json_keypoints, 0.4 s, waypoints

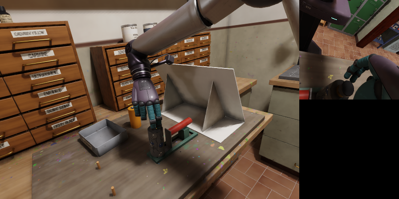R 495 58 1022, 0 -1 -100, -87 49 0, 39, tips 15 19 124, 23 74 125, 6 74 125, -10 40 66, -22 39 59. Base. Camera 164 295 1266, 76 -53 -38, -61 -79 -11
{"arm": {"points": [494.8, 58.5, 1142.4, 520.5, 43.0, 1022.5, 468.9, 72.4, 1022.3], "thumb": [15.0, 19.3, 124.1], "index": [23.4, 73.6, 125.4], "middle": [6.3, 73.8, 125.3], "ring": [-9.9, 40.4, 65.6], "little": [-21.8, 39.5, 58.8]}, "base": [0.0, 0.0, 0.000]}

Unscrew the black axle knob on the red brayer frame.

{"arm": {"points": [494.7, 57.1, 1143.4, 494.0, 27.6, 1023.3, 494.2, 87.2, 1023.5], "thumb": [14.3, 19.4, 124.2], "index": [23.4, 73.7, 125.4], "middle": [6.3, 73.7, 125.4], "ring": [-9.9, 40.2, 65.3], "little": [-21.6, 39.6, 59.2]}}
